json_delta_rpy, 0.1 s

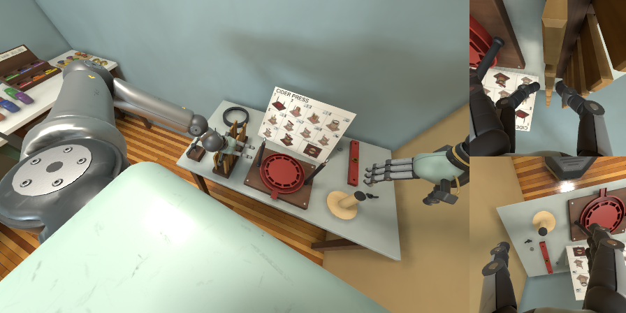R 497 -274 370, -1 0 -100, 0 100 0, 126, tips 0 -75 145, 23 74 147, 0 74 147, -23 74 147. L 504 286 155, 59 0 -81, -9 99 -7, 26, tips 0 23 145, 23 -103 129, 0 -21 147, -23 -100 132. Base. Camera 114 36 793, 45 28 -85, 52 -85 0

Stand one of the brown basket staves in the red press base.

{"left": {"position": {"x": -0.6, "y": 0.2, "z": -0.5}, "grip": 0.13}}
